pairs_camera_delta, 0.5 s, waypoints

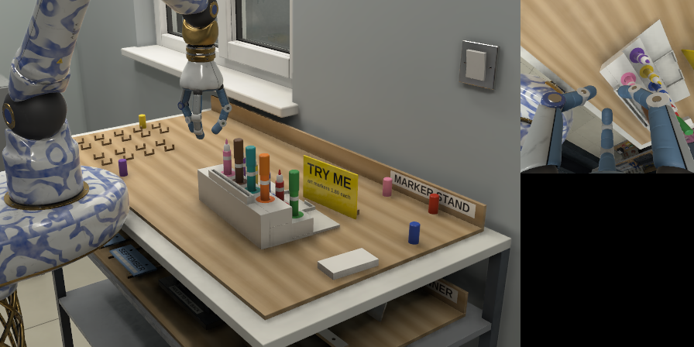R -122 -95 1412, 0 93 37, 79 23 -57, 37, tips 0 -27 146, 23 14 147, -23 13 146. Base. Camera 612, -2 -93 -37

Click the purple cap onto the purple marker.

position x=-152 y=+12 z=+136 rotation rx=-0.4 ry=+5.4 rz=+1.2 grip=+1 thumb thumb_x=+0 thumb_y=+0 thumb_z=+0 index index_x=+0 index_y=+0 index_z=+0 middle middle_x=-1 middle_y=+1 middle_z=+0 | base forward=+0 left=+0 turn_left=+0.0
